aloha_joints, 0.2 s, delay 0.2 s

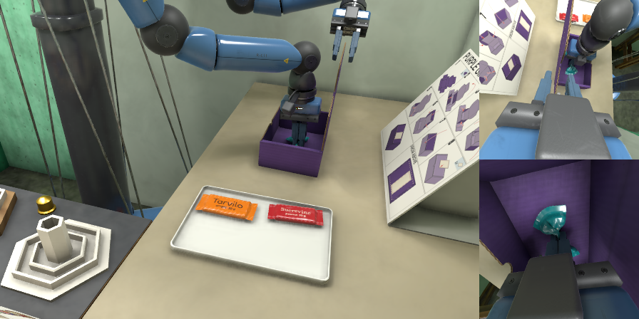R joints -30 19 65 -2 -81 -57, 498 21 24, 7 0 -100, 100 -4 7, 6. L joints 12 26 79 48 -110 -88, 571 161 226, -3 -72 -70, -100 3 1, 30. Torso joints 761. Base. Camera 546 -811 483, -20 82 -54, 96 26 4
[0.208, 0.453, 1.379, 0.839, -1.928, -1.541, 0.32, -0.532, 0.334, 1.138, -0.036, -1.412, -0.992, 0.06, 0.761, 0.000, 0.000, 0.000]

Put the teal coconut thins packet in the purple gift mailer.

[0.208, 0.453, 1.379, 0.839, -1.928, -1.540, 0.32, -0.532, 0.332, 1.155, -0.036, -1.427, -0.994, 0.49, 0.762, 0.000, 0.000, 0.000]
